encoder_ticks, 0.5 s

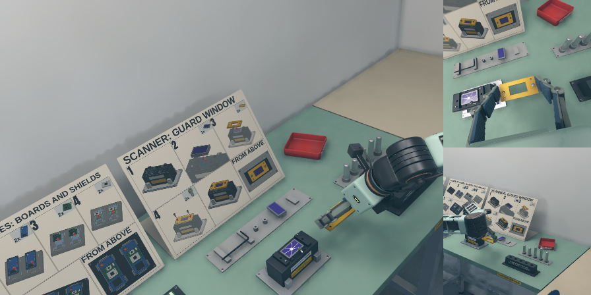R joints 85 78 93 143 69 -65 66, 466 -65 96, 56 2 -83, 3 -100 -1, 91. Torso joints 368. Camera 27 461 793, 71 -41 -57, -59 -79 -16
3014,2938,3108,3676,2831,1309,2794,91,368

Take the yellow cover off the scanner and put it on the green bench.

3032,2994,2986,3668,2702,1355,2761,81,367
